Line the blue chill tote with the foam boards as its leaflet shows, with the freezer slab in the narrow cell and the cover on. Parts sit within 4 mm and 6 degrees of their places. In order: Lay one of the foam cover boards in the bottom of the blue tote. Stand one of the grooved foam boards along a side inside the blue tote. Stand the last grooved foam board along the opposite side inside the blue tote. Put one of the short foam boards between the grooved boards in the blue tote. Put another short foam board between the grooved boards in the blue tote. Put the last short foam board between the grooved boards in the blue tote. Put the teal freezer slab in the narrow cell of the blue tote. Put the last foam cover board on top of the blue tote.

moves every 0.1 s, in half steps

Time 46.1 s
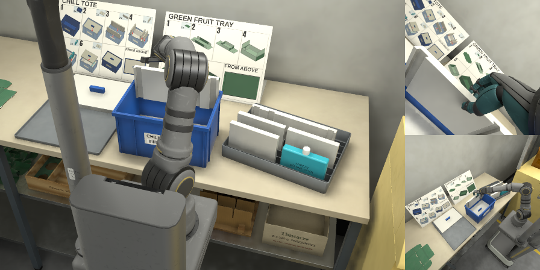C540 R481706569500598518520483596013t513526605i519552604m504553603e496637464

R505564510510500499500
R505550508516500496500
R502534504518500497500
R501520503515500498500
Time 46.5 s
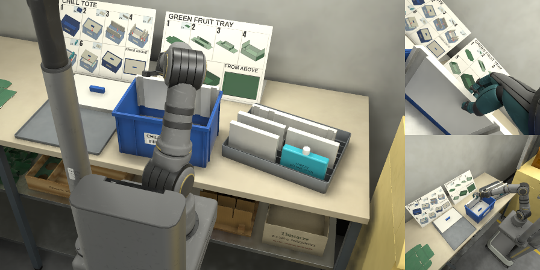C540 R482716571502597524520476595014t513526605i519553604m504553603e495638467

R501510503510500499500
R502504501
hold
hold
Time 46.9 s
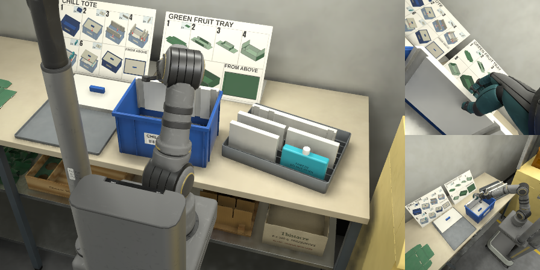C540 R482717571502596528520472594014t513526605i519553604m504553603e494638468

hold
Rt499500500i500505500m500506500
Rt499500500i500506500m500505499
Rt500501500i500511502m501508502
Rt500501500i499511502m501510503
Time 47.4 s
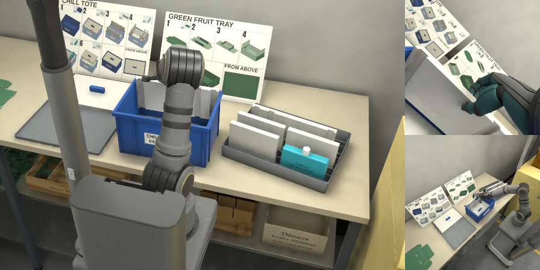C540 R482717571502596528520472594021t513525605i519559605m504558603e494638468

Ri500511501m501510503
Ri500511500m500509501
Ri501511500m500508500
Ri501509499m500507499
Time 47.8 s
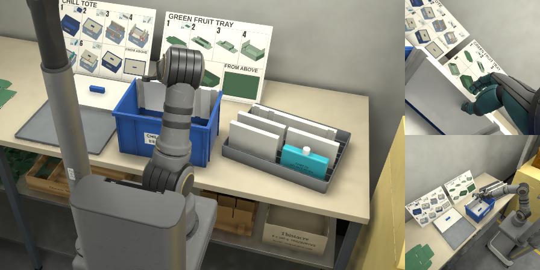C540 R482717571502596528520472594034t513525605i519573606m505570606e494638468

Ri501507499m500507499
Ri501505500m500507499
Ri500503500m500508499
Ri500502500m500508498
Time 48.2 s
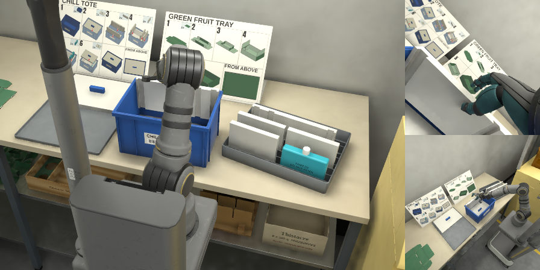C540 R482717571502596528520472594043t513525605i520581606m505579605e494638468

Ri500504499m500507498
Ri500503500m500506499
R502504501
R502512501i500502500
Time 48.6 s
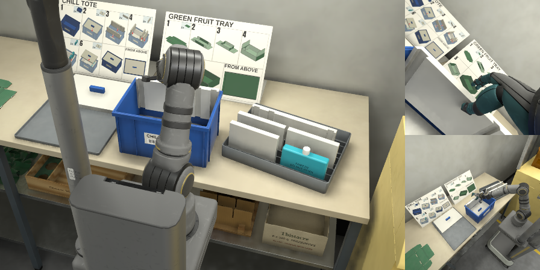C540 R482717571502596528520472594048t513525605i520585605m505587603e494638468

R502524501
R502536501
R501542503
R501542503
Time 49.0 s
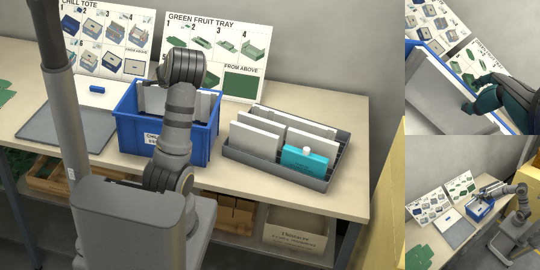C540 R482722571502596528520472594049t513525605i520586605m505587603e495640470

R502536501
R502526501
R502516501
hold
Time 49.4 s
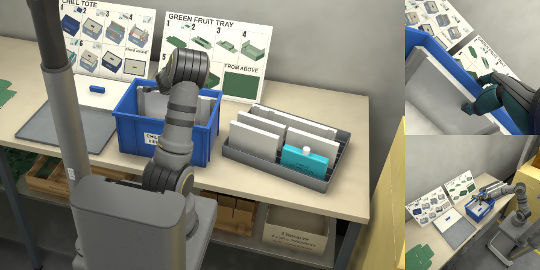C540 R482727571502596528520472594049t513524605i520586605m505587603e497642473

hold
hold
hold
R501496498t500501499i498493500m499491502
R502488497i498487500m499485502
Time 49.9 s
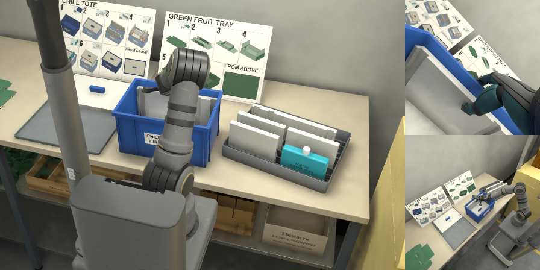C540 R482727571502596528520472594045t513525605i519582605m504583604e497642473

R501454498t500500499i498487500m499485502
R504418500t500497500i499488500m499487501
R522394499497502501500t500494500m499492500
R545394495495502501500t500497499i500497500m500500499
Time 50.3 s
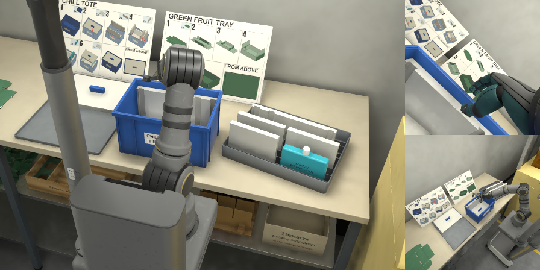C540 R483715570503596527521473594034t513521605i517568605m503568605e494638467

R585426484489506503500t500493500i500495500m500495500
R618458476484508504500e532492463
R644486468481510505500i500496500e552500473
R656496466480510506500
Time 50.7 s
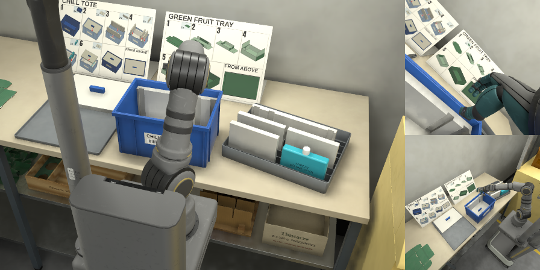C540 R502708567502598519526481595035t513516605i517564605m503564605e497636460

R657498465478510505500
R657498465478512505500
R658498463478512505500
R660500464480512506500
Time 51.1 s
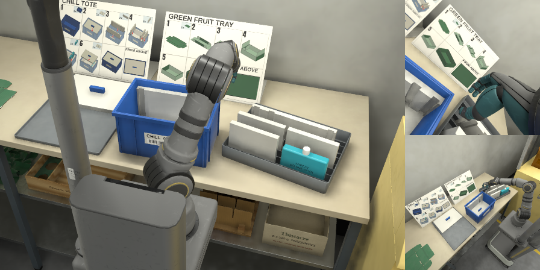C540 R528708561499600507532494594035t513516605i517564605m503563605e509639458

R660500464480512506500e579536497
R660500464480512506500e579544501
R657500465479512504500e575550508
R657502465479512504500
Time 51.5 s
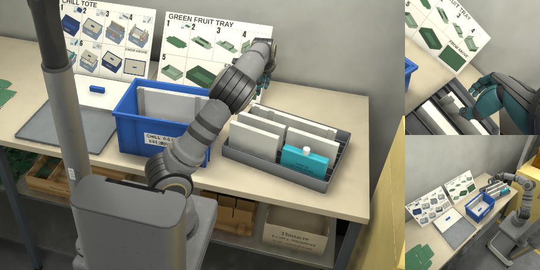C540 R554708555496600496539505592035t513516605i517564605m503563605e522645458

R655510465481512505500
R645524466482512506500
R612554474485508505500
R573580484489506503500
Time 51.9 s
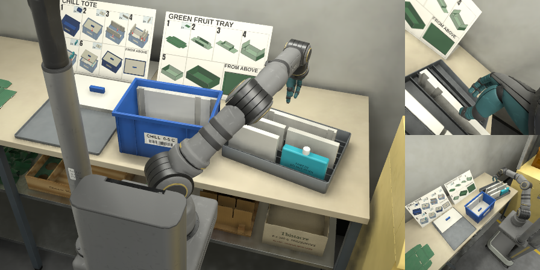C540 R576713550492599486544516589035t513516605i517564605m503563605e532656463

R536586491
R514572497
R504544498
R500522500
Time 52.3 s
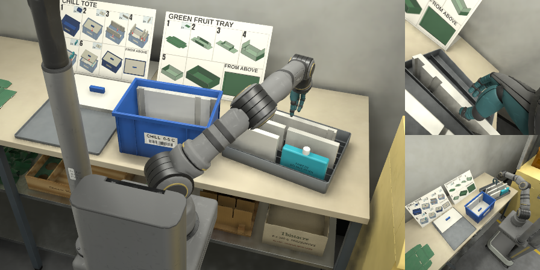C540 R579724549492598485544518588035t513516605i517564605m503563605e535661465

hold
hold
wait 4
R497500501
hold
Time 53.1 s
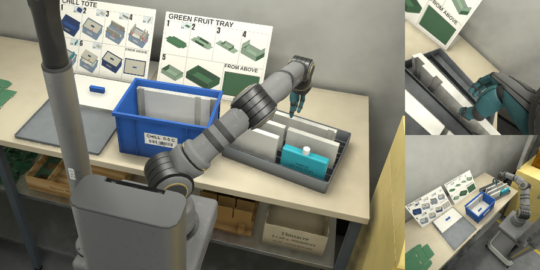C540 R579724549492599485544517588035t513516605i517564605m503563605e535661465

hold
hold
hold
R501514498
R502530497
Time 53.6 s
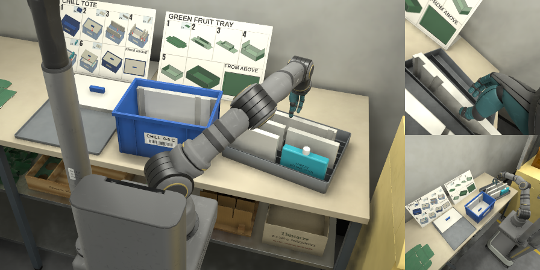C540 R579725549492598485544517588035t513516605i517564605m503563605e535661465

R502540497
R501540498
R500526500
R499514502
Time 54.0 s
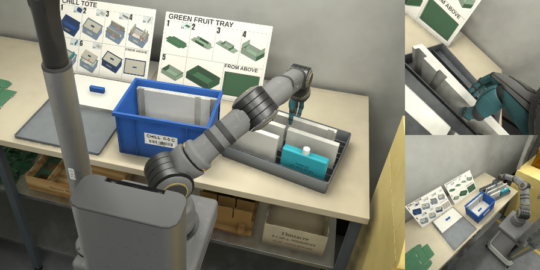C540 R579731548492598485544517588035t513516605i517564605m503563605e536662465

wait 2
R500500500
hold
Rt501511500i501495501m500494501
Rt501515499i501490498m500490497
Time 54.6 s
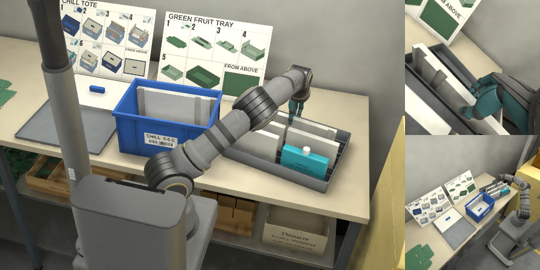C540 R579732548492598485544517588028t513520605i518561606m503561606e536662465

Rt502516497i501490498m500490497
Rt502517496i500490497m500490496
Rt502517495i500490497m500491496
Rt501517495m501491496
Rt501517494
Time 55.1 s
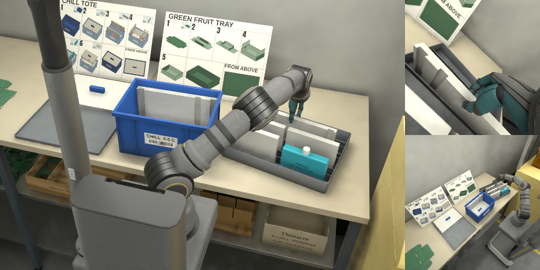C540 R579732548492599485544517588013t514529604i519554604m504554603e536662465

Rt501518493
hold
hold
R500488500
R500474500
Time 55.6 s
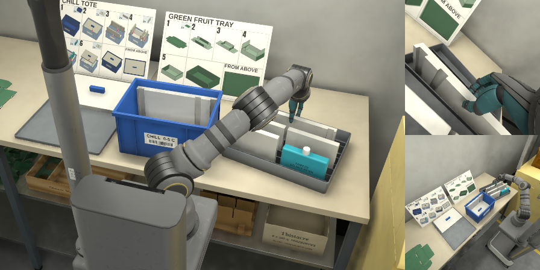C540 R579731548492599485544517588013t514529604i519555604m504554603e536662465

R500448500
R500424500e492484493
R500394500e487480494
R500370500e484478500
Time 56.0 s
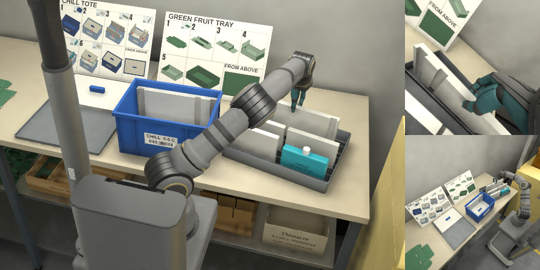C540 R579718548492599485545517588013t514529604i519555604m504554603e535660464

R500356500e480480509
R497348501e479488520
R496348500498496499500e479498534
R487352499498490499500
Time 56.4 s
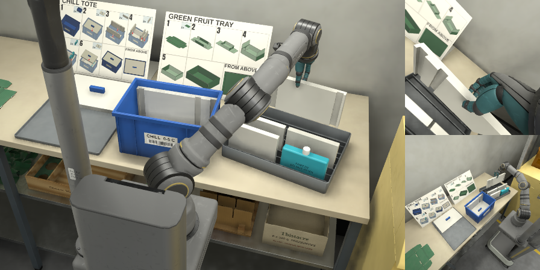C540 R579693548493599485544517588013t514529604i519555604m504554603e531657466

R465382495495470497500
R441418492492450498500
R425456489491432495500
R417480490491426495500
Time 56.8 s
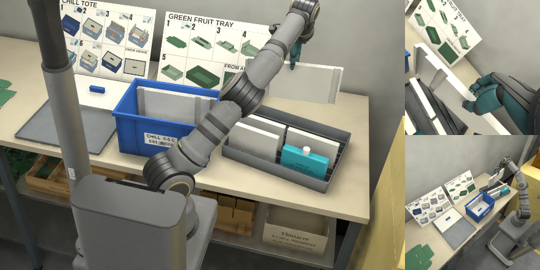C540 R570680547500598480518520596013t514529604i519555604m504554603e528656470

R416494489491424495500
R416500489491424495500
R416502489491424495500
R417502487492424493500
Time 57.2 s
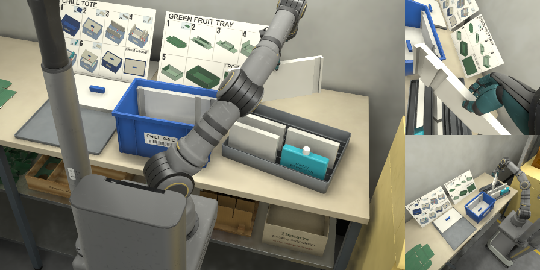C540 R556680545513597478477524594013t514529604i519555604m504554603e527652465

R414500488492424493500e495488481
R415502486492424493500
R415502486492424493500
R417502487494424491500
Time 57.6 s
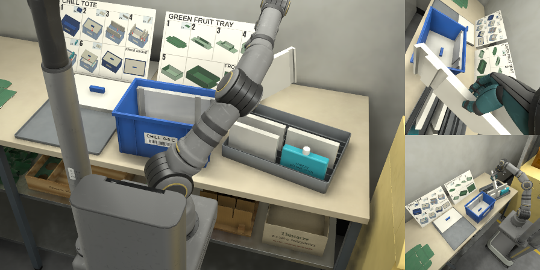C540 R543680543526595483441530575013t514529604i519555604m504554603e526649462

R417500487495424492500
R418500485496424491500
R418502485496424491500
R416502484496424491500
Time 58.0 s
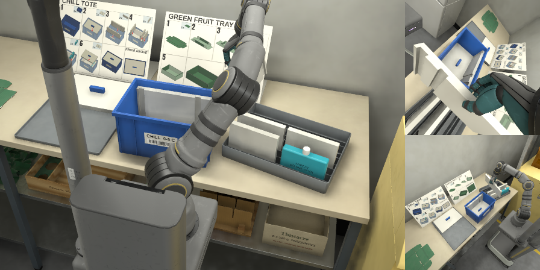C540 R530680541537593495417535543013t514529604i519555604m504554603e524647460

R416502484496424491500
R419500483498424492500e497496498
R419500483498424492500e498498499
R421500484501424491500e497498501
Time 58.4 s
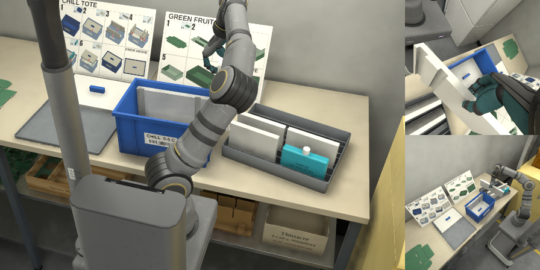C540 R516680538541591511409541503013t514529604i519555604m504554603e522646460

R421502484501424491500e496498502
R421502484501424491500
R422502483501424491500
R422502483502424489500
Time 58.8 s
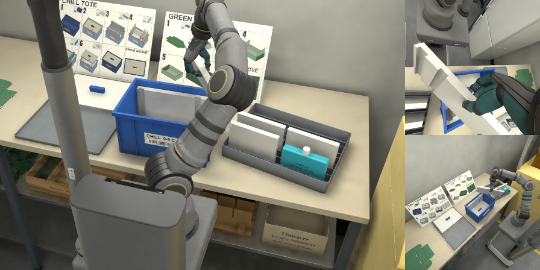C540 R503681536537588529418546465013t514529604i519555604m504554603e521646460

R422502483503424490500
R422502485503424490500
R425502485505424491500
R425502485505424491500
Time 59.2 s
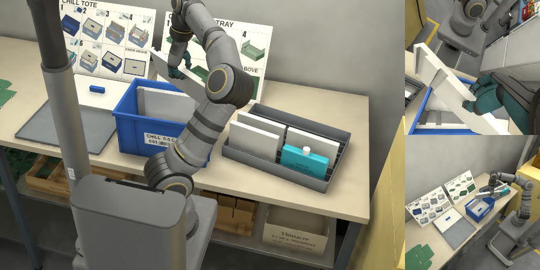C540 R490681534525585545443551436013t514529604i519555604m504554603e520645462

R423504484505424491500
R427508486504426493500
R439516489503438495500
R456522492505454496500
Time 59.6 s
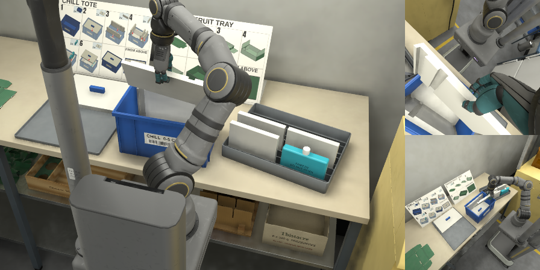C540 R477683532509583555474555420013t514529604i519555604m504554603e519646465

R473518495504472498500
hold
hold
hold
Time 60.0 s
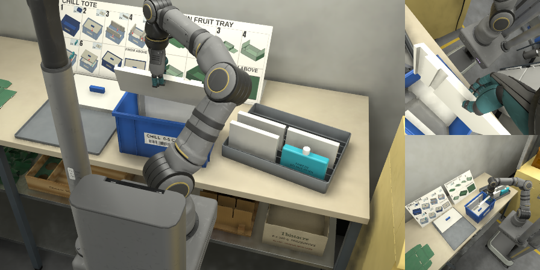C540 R475685532505582556482556419013t514529604i519555604m504554603e520647465

hold
hold
hold
hold
R504500500
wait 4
R500506500498500499500
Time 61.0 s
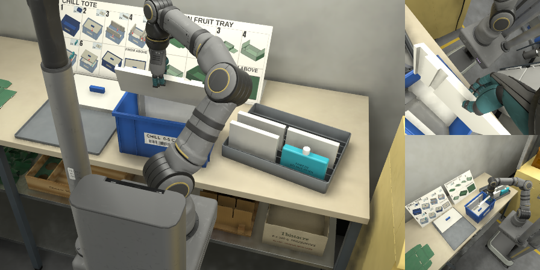C540 R475685532505582556482556419013t514529604i519555604m504554603e520647465

R501512498497500498500
R499522497
R501528498
R502532497498500499500
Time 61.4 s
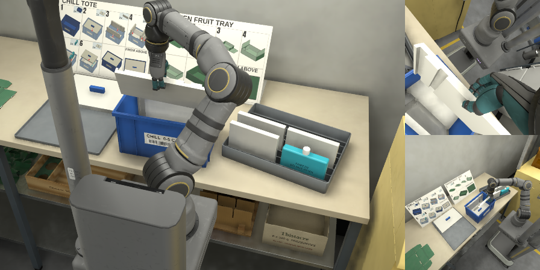C540 R475688531506583555482555419013t514529604i519555604m504554603e520647466

R504532498
R505532499
R504534500498500499500
R496538502499502495500
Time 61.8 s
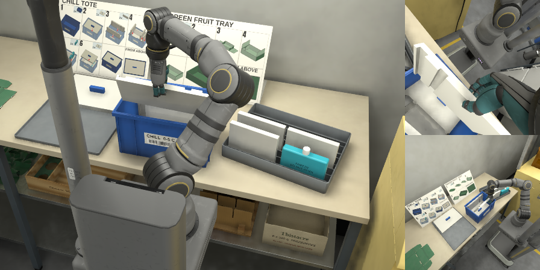C540 R475693531506584555482555418013t514529604i519555604m504554603e521648466

R490544505495504490500
R490550517484504492500
R496556533471504498500
R506560548459502506500
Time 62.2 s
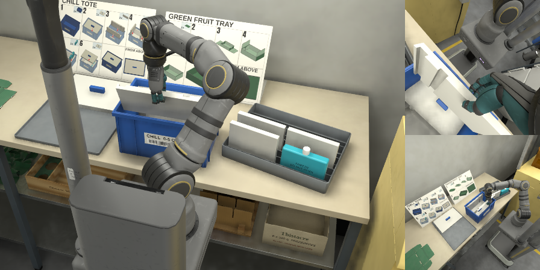C540 R474701533510587548483549415013t514529604i519555604m504554603e518649472

R512564557452500510500
R512568557451500512500
R512572549454500510500
R508578533469500505500
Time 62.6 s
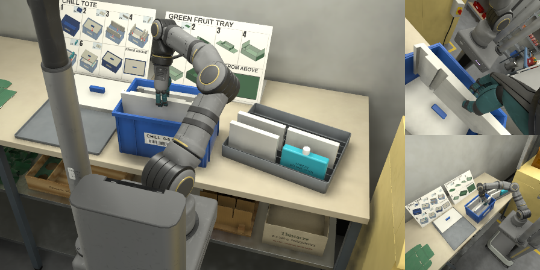C540 R476712541505597522480522405013t514529604i519555604m504554603e514662489

R504580516
R502568504
R502550501e511526509
R503532499e509518505
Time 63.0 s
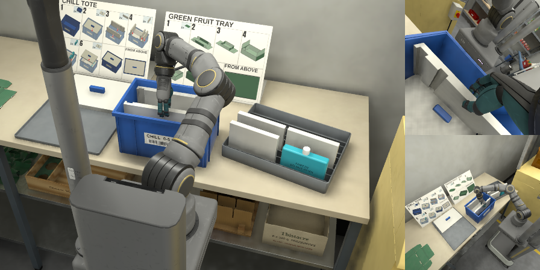C540 R476724543505599515480516403013t514529604i519555604m504554603e513669494

R502520501
hold
R501504498
hold
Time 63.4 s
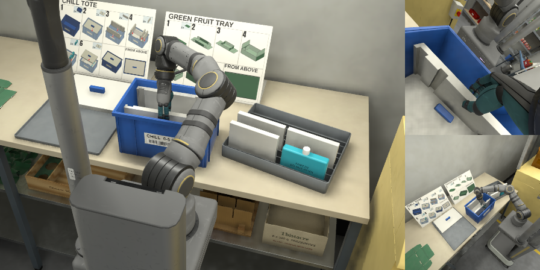C540 R476727543505599515480516403013t514529604i519555604m504554603e514670494

hold
hold
Rt501513495i499493498m500494497
Rt500505498i500498499m500498499
Rt500499500i500501500m500501500
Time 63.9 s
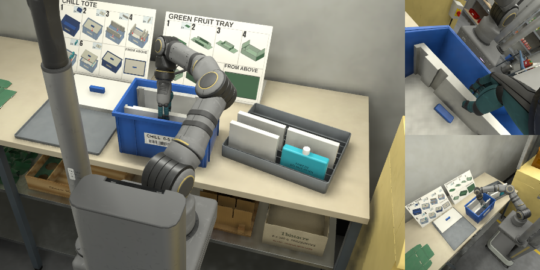C540 R476727543505599515480516403014t514528604i519555604m504555603e514670494

Rt500499500i500501500m500501500
Rt500499500i500502500m500502500
R502498501t500498500i500502500m500502500
R502488501t500493500i500506501m500506501
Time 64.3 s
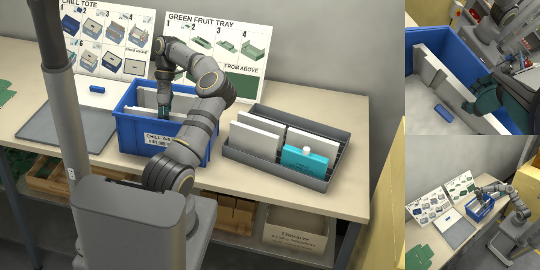C540 R476727543505599515480516403019t514526604i520557604m504557603e514670494

R500476500500502500500t499489500i499508501m500508501
R500460500500512500500t499491500i499506501m500506501
R500452500500526500500i499502500m499502501
R500460500501544498500i499499500
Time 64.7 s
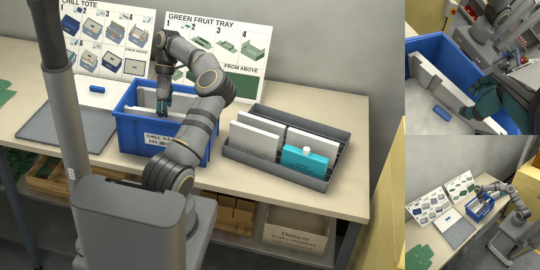C540 R476721543506599515472516405035t513516604i519564605m504564605e513668493

R500478500502558497500i499499500
R500492500502568497500
R500498500502572497500
R500498500502574497500
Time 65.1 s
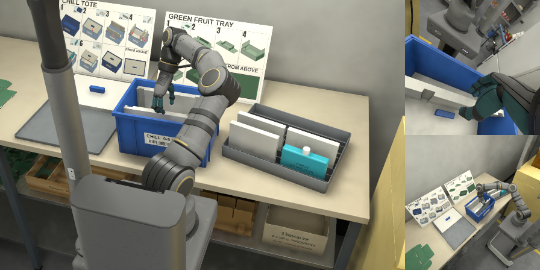C540 R476719543514598513440518422035t513516604i518563605m503563605e516665490

R500498500502574497500
R499500502502574497500
R499500502502572497500e520476468
R499500502502572497500
